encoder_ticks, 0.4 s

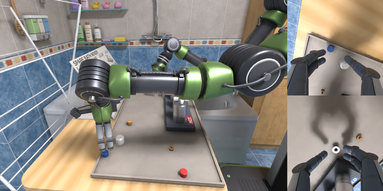R joints 0 19 101 23 -88 148, 613 -179 51, 0 0 -100, -79 -61 0, 39, tips 0 -28 145, 12 28 146, -12 28 146. L joints 9 56 38 40 -87 99, 774 260 60, 0 0 -100, 30 -95 0, 46, tips 0 32 145, 12 -32 147, -12 -31 146. Torso joints 533. Base. Camera 606 650 406, 11 -90 -43, -99 -11 -3
2051,2269,3200,2315,1052,3733,39,0,-28,145,12,28,146,-12,28,146,2151,2690,2478,2498,1054,3176,46,0,32,145,12,-32,147,-12,-31,146,533,0,0,2048

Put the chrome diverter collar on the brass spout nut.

2049,2252,3179,2314,1092,3717,25,0,-20,145,12,22,146,-12,20,146,2151,2690,2478,2498,1054,3176,47,0,32,145,12,-32,147,-12,-32,146,533,0,0,2048
